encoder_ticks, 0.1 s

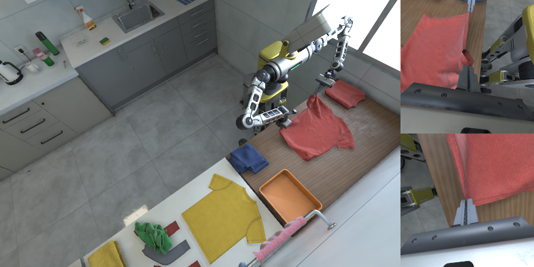R joints 70 60 -109 137 -127 62 -5, 265 -158 91, 7 20 -98, 100 -1 7, 3. L joints 26 97 -67 140 113 -28 99, 231 186 167, 9 -72 -69, -99 1 -14, 2. Torso joints 470. Base. Camera 647 -925 1345, -48 18 -86, 55 82 -14
2850,2732,813,3611,607,2759,1988,3,2347,3151,1287,3641,3331,1734,3171,2,470,0,0,2048

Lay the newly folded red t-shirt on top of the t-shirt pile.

2850,2729,814,3605,613,2758,1985,5,2346,3140,1292,3633,3320,1726,3185,0,470,0,0,2048
